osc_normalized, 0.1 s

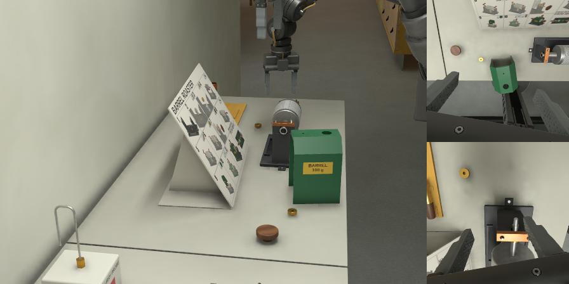R 581 -126 165, 0 0 -100, -89 -46 0, 74. L 472 306 459, 0 0 -100, 0 -100 0, 110. Base. Camera 5 1678 754, 38 -84 -38, -91 -41 -3

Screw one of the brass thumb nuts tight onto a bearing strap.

[0.139, -0.073, -0.053, -0.003, 0.000, 0.240, 0.21, 0.000, 0.000, 0.000, 0.000, 0.000, 0.000, -1.00, 0.000, 0.000, 0.000]
